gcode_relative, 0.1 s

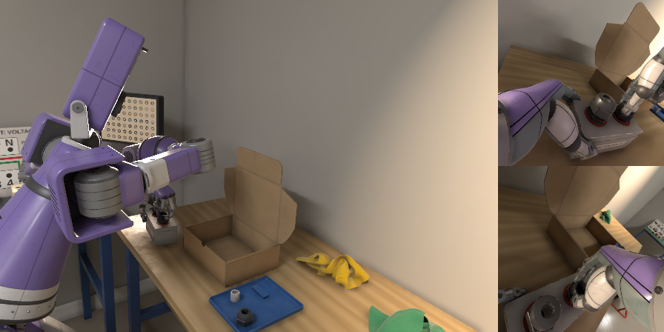R 350 82 96, 0 1 -100, 41 -91 0, 22, tips 14 27 124, 25 62 125, 6 66 124, -10 43 56. L 365 168 46, -17 -82 -54, -98 21 0, 75, tips 15 -2 124, 24 -91 126, 6 -92 125, -10 -40 66. Base. Camera -155 -968 626, 61 74 -29, 78 -62 6

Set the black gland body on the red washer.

T1 G91 G1 X0.0 Y-0.3 Z-0.1 A0.4 B0.0 C-12.0 S7.4
T2 G91 G1 X0.0 Y0.0 Z0.0 A0.0 B0.0 C0.0 S56.3
T2 M100 (thumb) 1.0 -11.5 -1.0
T2 M100 (index) -1.0 4.9 0.0
T2 M100 (middle) 0.0 5.1 -1.0
T2 M100 (ring) 0.0 0.0 -2.5
